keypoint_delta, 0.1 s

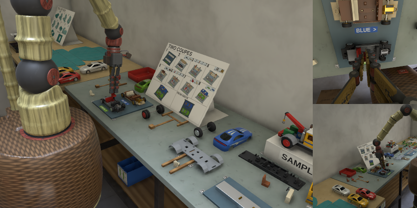R -209 560 1252, -5 97 -22, 59 -15 -79, 4. Base. Camera 647, 0 46 89, 100 -1 0

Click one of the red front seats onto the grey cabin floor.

R499506500502499497497500504
